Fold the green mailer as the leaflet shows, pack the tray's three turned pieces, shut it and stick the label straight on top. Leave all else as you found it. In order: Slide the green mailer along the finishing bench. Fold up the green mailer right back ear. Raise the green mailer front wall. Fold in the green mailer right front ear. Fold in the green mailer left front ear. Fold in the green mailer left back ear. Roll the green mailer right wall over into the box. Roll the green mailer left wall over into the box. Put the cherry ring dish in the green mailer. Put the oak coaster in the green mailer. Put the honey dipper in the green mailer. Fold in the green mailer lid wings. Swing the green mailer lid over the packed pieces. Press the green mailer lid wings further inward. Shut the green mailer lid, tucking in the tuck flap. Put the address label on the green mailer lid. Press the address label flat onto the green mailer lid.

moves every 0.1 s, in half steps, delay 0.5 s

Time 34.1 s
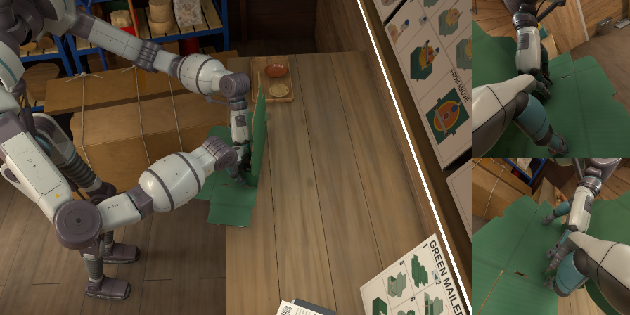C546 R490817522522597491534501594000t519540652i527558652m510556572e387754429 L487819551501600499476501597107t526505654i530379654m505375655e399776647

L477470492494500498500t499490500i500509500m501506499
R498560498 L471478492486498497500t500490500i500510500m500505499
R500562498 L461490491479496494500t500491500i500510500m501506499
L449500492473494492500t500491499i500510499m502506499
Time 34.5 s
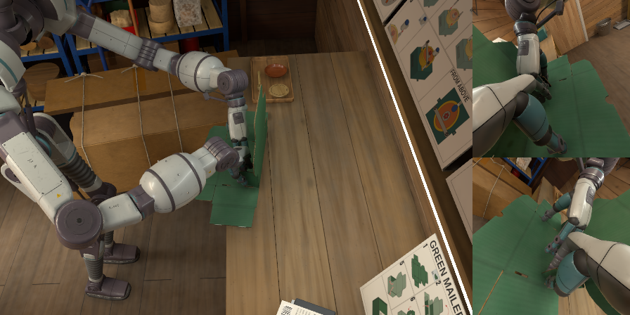C546 R491816522522597492534500594000t518540652i527558652m510556572e387753429 L483812551501600500476500597092t522499654i530387655m505385656e398775650

L441502490471496488500t500491500i500510500m504507500
R500560498 L439506489473496488500t500491500i500510500m504507500
L445508492473494488500t500490500i500511500m501509500
L448506496473492490500t500490500i500505500m500510500
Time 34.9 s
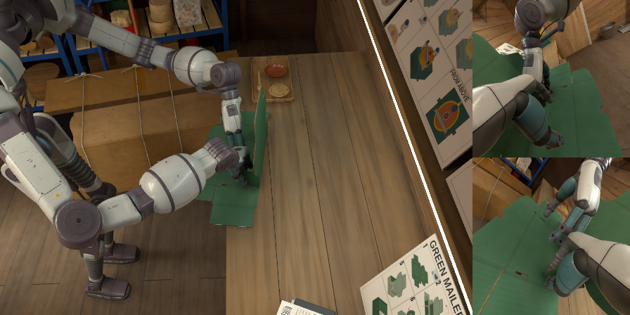C546 R490816522523597493533499595000t518540652i527557652m510556572e386753429 L479807551503600492471508595071t522488654i529398655m502396655e393777655

L446506496471490490500t500491500i500505500m500510500
L446506496471490490500t500496499i500505499m500502499
L446508496471490492500t500501500i500501500m500501500
L450510496473490492500t500499500i501500500m500502500
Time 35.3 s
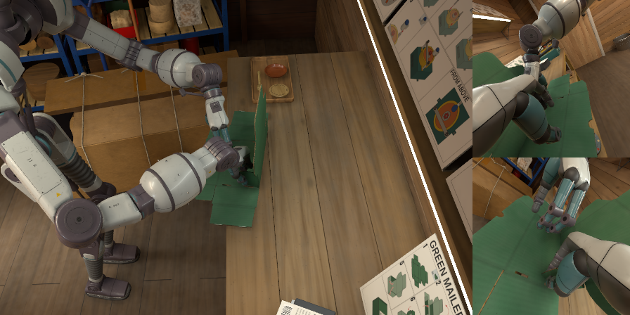C546 R491817522522597491534501594000t518540652i527557652m510555572e387753430 L465806549513595471467531589044t522475653i529413655m506408655e375785662

L456510495475490492500t500492498i500504499m500503499
L460510495477490494500t500499500i501500500m500501500
L464512495477492494500t500499500i500501500m500501500
L473520490484494495500t501491498i500505499m500503499
